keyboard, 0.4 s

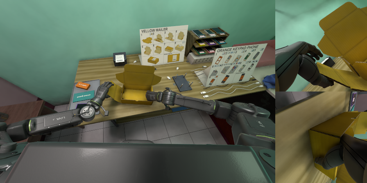R 100 590 346, 13 70 70, -97 23 -5, 4, tips 13 31 104, 16 49 105, 3 46 104, -11 43 102, -23 44 92. L -172 496 334, 24 68 69, -23 73 -65, 59, tips 13 -1 104, 18 -73 105, 4 -73 105, -10 -73 102, -23 -74 92. Base. Head 1 57. Camera 610, 0 84 54, 100 0 0

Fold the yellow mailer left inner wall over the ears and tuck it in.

R> x4 L> d54 r14 w1 k4 e3 j1 x4 thumb -1 -3 1 little 0 -1 0
